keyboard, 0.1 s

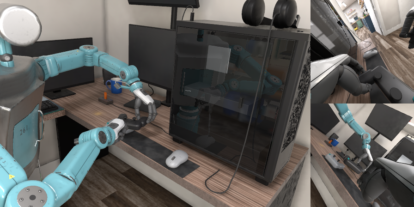R -110 497 877, 23 81 55, 31 -59 75, 0, tips 21 44 81, 17 47 124, 6 44 74. L -29 491 1039, -3 98 -18, -89 6 46, 33, tips 16 -21 124, 21 -69 125, 5 -69 125. Camera 602, 2 37 93, 100 -4 0

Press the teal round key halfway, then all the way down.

L> a8 w18 q7 x15
